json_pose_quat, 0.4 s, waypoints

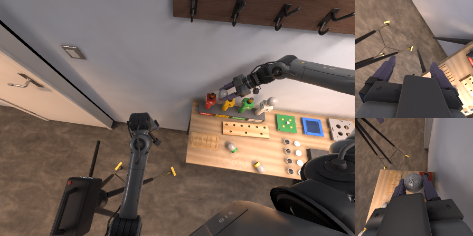R 419 -446 282, 31 64 -70, 90 -44 0, 46. L 462 -11 241, 12 0 -99, 0 -100 0, 94. Base. Camera 207 -29 967, 31 -19 -93, -53 -85 0
{"right": {"position": [0.419, -0.446, 0.282], "rotation": [0.206, -0.783, -0.488, -0.325], "gripper": 0.046}, "left": {"position": [0.462, -0.011, 0.241], "rotation": [0.000, 0.998, -0.001, 0.061], "gripper": 0.094}, "base": [0.000, 0.000, 0.000]}

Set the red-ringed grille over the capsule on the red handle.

{"right": {"position": [0.465, -0.435, 0.271], "rotation": [0.201, -0.800, -0.398, -0.402], "gripper": 0.042}, "left": {"position": [0.462, -0.012, 0.241], "rotation": [-0.003, 0.999, -0.002, 0.054]}, "base": [0.000, 0.000, -0.001]}
